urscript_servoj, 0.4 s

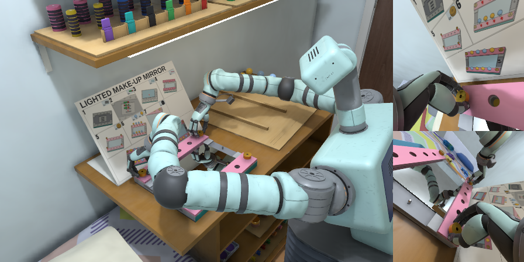R joints 95 38 -50 74 116 -86 -1, 632 -4 50, 0 -2 -100, 20 98 -1, 21, tips 12 23 104, 17 56 105, 3 57 105. L joints 107 70 -83 98 95 -102 125, 653 280 48, -1 0 -100, -77 -63 0, 21, tips 13 -23 104, 18 -57 105, 3 -55 104. Torso joints 96. Base. Camera -12 802 754, 53 -64 -56, -79 -61 -5
servoj([1.6504, 0.6589, -0.8739, 1.3001, 2.0304, -1.5041, -0.0222]) # right
rq_move(188) # right
set_thumb([0.012, 0.023, 0.104]) # right
set_index([0.017, 0.056, 0.105]) # right
set_middle([0.003, 0.057, 0.105]) # right
servoj([1.8722, 1.2285, -1.4433, 1.7098, 1.6500, -1.7835, 2.1884]) # left
rq_move(190) # left
set_thumb([0.013, -0.023, 0.104]) # left
set_index([0.018, -0.057, 0.105]) # left
set_middle([0.003, -0.055, 0.104]) # left
set_torso([0.096])
set_base([0.000, 0.000, 0.0000])

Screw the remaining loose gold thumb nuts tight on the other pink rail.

servoj([1.7262, 0.7591, -1.0753, 1.5977, 1.5555, -1.4091, 1.0226]) # right
rq_move(237) # right
set_thumb([0.014, 0.036, 0.101]) # right
set_index([0.017, 0.046, 0.103]) # right
set_middle([0.004, 0.051, 0.103]) # right
servoj([1.6931, 1.3926, -1.2606, 1.7479, 1.5753, -1.2221, 1.1683]) # left
rq_move(237) # left
set_thumb([0.015, -0.038, 0.099]) # left
set_index([0.017, -0.045, 0.101]) # left
set_middle([0.003, -0.054, 0.103]) # left
set_base([0.000, 0.000, -0.0004])
